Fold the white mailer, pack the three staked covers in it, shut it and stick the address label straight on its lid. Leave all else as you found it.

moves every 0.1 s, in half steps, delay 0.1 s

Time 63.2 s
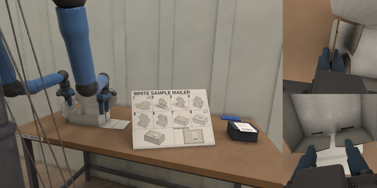C513 R440590514498600497530504595056e441530437 L370585540502596526595506470006e341534449

hold
L500500502
hold
hold
hold
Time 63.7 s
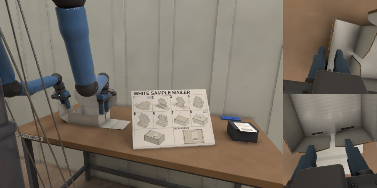C513 R440590514498600497530504595056e441530437 L366589541511596524595496470020e340534450

hold
hold
R502512502 L491464516506500490530
R503512503 L476432530512498479500
R503512503500500500500 L456440534509498474500
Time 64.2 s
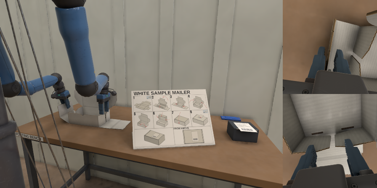C513 R440590514498600496530504595056e441530437 L364584543516595527595492470020e338534449

L439468532502498471500
L431498532498500472500
L436526526495500477500
L466556514495500485500
L499578504496500493500
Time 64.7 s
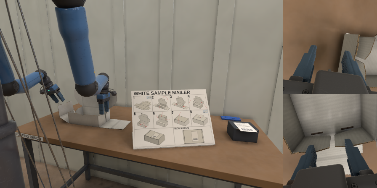C513 R440590515499600497530503595056e441530437 L348581550539588527591469471050e333533455

L520586496
L529576492500500500500
L541554489500498502500
L550524487501500506500
L544488486502500510500
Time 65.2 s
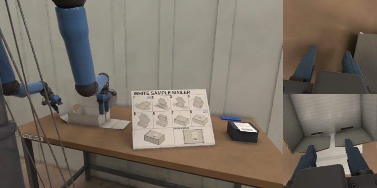C513 R440590515499600497530503595056e441530437 L354599548540588526590467471050e335533455

L539460489505500511500
L543450489505500515500
L554452486504500518500
L571456480505500521500
L583464478507500523500
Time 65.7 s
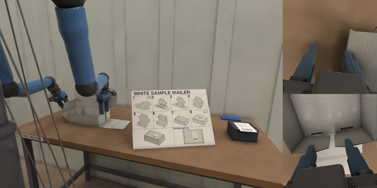C513 R440590515499600497530503595056e441530437 L368588544527591530594482470050e339534447

L592486473507500523500
L591506474507500521500
L566522483
L537534492501500504500
L514542499
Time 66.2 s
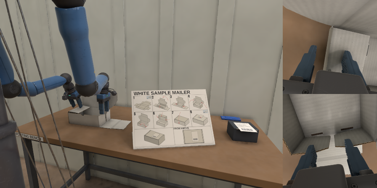C513 R440590515499600497530503595056e441530437 L388587538512593536595500470050e343534447

R500514500 L504544501
L500542502
L498542502
L497538503
L497532503500500500469
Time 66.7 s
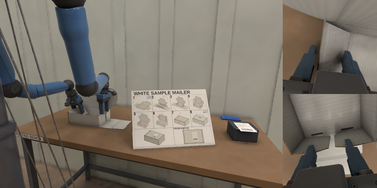C513 R440590515499600497530503595056e441530437 L389599537511593536595500470051e344534448

L493522506
L489514506
L487512507
R502514498498500500497 L485512507
R502514498498500500497 L493516504
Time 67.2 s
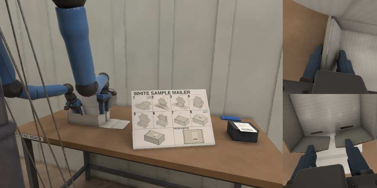C513 R440590515499600497530503595057e441530437 L387603538512593536595500470025e343534448

R502514498498500500497 L497518503498502502490
R502514498498500500497 L497512503498500502488
L500510500
hold
L502512500500502500500
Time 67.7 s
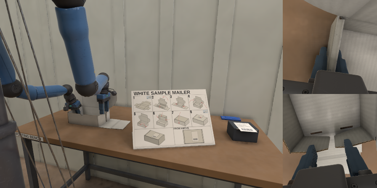C513 R440590515499600497530503595054e441530437 L386605538511593536596500471014e343534448

L502520498
L499530494498502500504
L498538490
L497544488
L499546486498500500500
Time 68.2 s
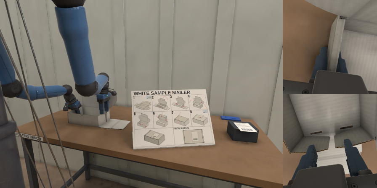C513 R440590515499600498530502595054e441530437 L386605538512592537595500470013e343533449

L499546486498502500508
hold
hold
hold
hold
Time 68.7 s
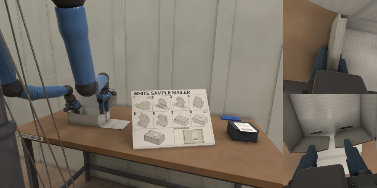C513 R440590515498600497530503595053e441530437 L386606538511593534595500470014e344533450

hold
R504476501505512497500 L500532492
R509442502515524495527 L499528494
R511442504516530499500 L499522496
R515468501511534502500 L499518496
R519486502507536505500 L500518498
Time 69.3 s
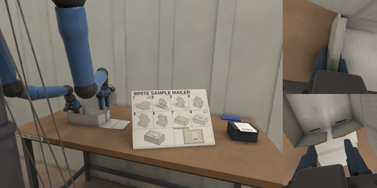C513 R442580514501600507547494588062e441532431 L386606538510594534595500470014e344534449

R518492500505536505500
R518496498503536505500
R518498500505534505500
R518500500505534505500
R518500498503536505500
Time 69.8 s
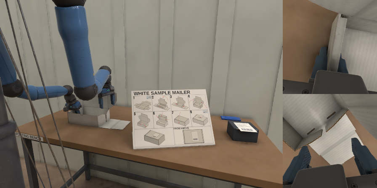C513 R447578514499599512574492567080e442533428 L386606538511594534595500470014e344533449

R520500500504536507500
R518500500506534507500
R518500500505534505500
R518500498505536505500
R520500498503536505500
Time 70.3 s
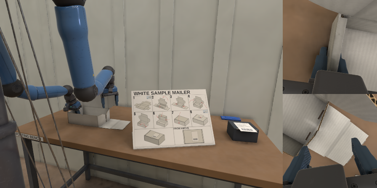C513 R452577513498598518592495538080e443534425 L386606538511594534595500470014e344533449

R520502498503534505500
R520502500505534505500
R520502500505536505500
R522504499503536505500
R524508497503534505500
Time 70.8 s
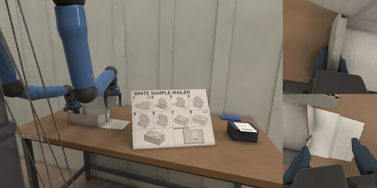C513 R457577512500598522600499508080e443534422 L386606538511594534595500470014e344533449

R526514496505534505500
R528522496505534505500
R534544495503530503500
R539566491502522502500
R541582489502512502500
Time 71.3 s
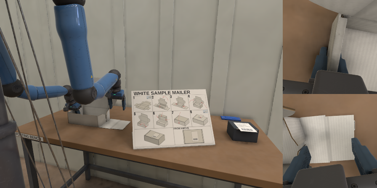C513 R466585510503597525597504474080e443535418 L386606538511594534595500470014e344533449

R539590489500504500500
R523580495
R504564501
R497546503
R497530503
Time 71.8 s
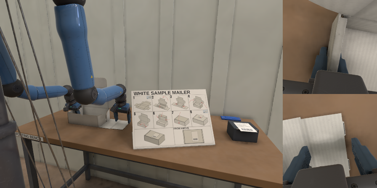C513 R472606508503597525596505471080e444534419 L386606538511594534595500470014e344533449

R493516504
R487508507 L500518498
R483508508
R485508507
R487506507500500500500
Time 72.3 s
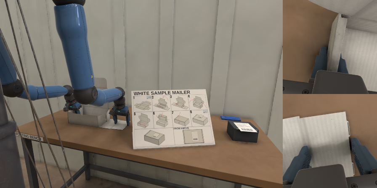C513 R471607508504597526596504471080e444534419 L386606538510594534595500470014e344533450

R491502506500502498500
R493500506498502492500
R493498506495504487500
R493496508494506483500
R492494508494506481500
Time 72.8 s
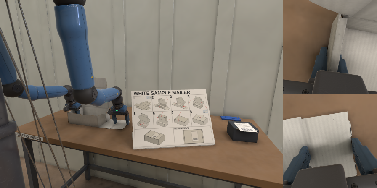C513 R470606509513597523595494469082e443534420 L386606538511594534595500469014e344533449

R492492508493506479500
R492492508494508481500
R492496508497506488500
hold
hold
